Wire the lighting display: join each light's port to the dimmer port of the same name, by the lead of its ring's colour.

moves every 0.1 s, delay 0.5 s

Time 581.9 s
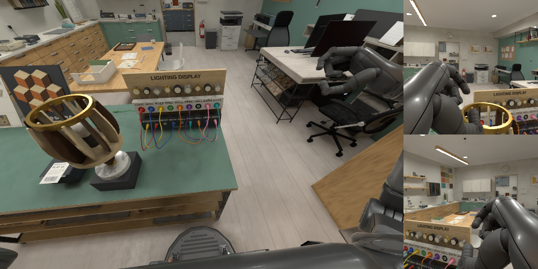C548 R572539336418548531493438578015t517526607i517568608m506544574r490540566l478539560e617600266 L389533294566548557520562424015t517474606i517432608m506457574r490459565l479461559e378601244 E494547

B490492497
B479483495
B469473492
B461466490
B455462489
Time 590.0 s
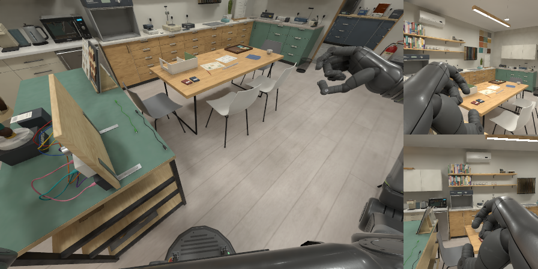C548 R572539336418548531493438578015t517526607i517568608m506544574r490540566l478539560e616600265 L389533294566549557520562424015t517474606i517432608m506457574r490459565l479461559e378601244 E494547

B518465489
B516470490
B513476492
B510482494
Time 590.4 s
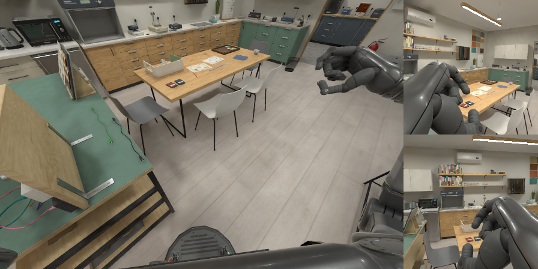C548 R572539336418548531493438578015t517526607i517568608m506544574r490540566l478539560e616600265 L389533294566549557520562424015t517474606i517432608m506457574r490459565l479461559e378601243 E494547

B507488496
B503494498
B503495503
B507490513
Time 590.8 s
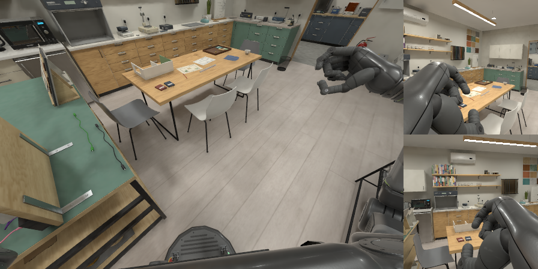C548 R572539336418548531493438578015t517526607i517568608m506544574r490540566l478539560e616600265 L389533294566549557520562424015t517474606i517432608m506457574r490459565l479461559e377601243 E494547

B516481527
B524471541
B532463554
B538456563
